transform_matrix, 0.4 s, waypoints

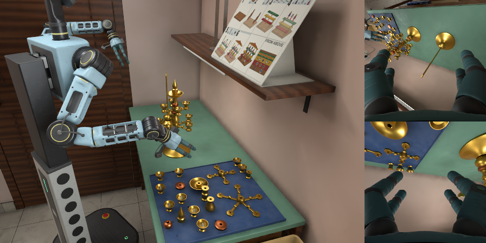R 297 -466 176, 72 -7 -70, 9 100 0, 72, tips 19 -44 131, 19 44 131, -19 44 131, -19 -44 131. L 460 200 421, -2 -59 -81, 56 66 -50, 112, tips 19 66 131, 19 -66 131, -19 -66 131, -19 66 131. Base. Camera -369 -1130 782, 63 63 -45, 71 -71 -1
right matrix: -0.692 0.095 0.716 0.297 0.066 0.996 -0.068 -0.466 -0.719 0.000 -0.695 0.176; gripper: 0.072; thumb: 0.019 -0.044 0.131; index: 0.019 0.044 0.131; middle: -0.019 0.044 0.131; ring: -0.019 -0.044 0.131
left matrix: -0.829 0.559 -0.016 0.460 0.459 0.664 -0.591 0.200 -0.320 -0.497 -0.807 0.421; gripper: 0.112; thumb: 0.019 0.066 0.131; index: 0.019 -0.066 0.131; middle: -0.019 -0.066 0.131; ring: -0.019 0.066 0.131
base: 0.000 0.000 0.000

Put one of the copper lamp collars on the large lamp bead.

right matrix: -0.674 0.141 0.725 0.211 0.095 0.990 -0.104 -0.489 -0.733 -0.001 -0.680 0.073; index: 0.019 0.045 0.131; ring: -0.019 -0.043 0.131
left matrix: -0.829 0.559 -0.015 0.460 0.459 0.664 -0.590 0.200 -0.320 -0.496 -0.807 0.421
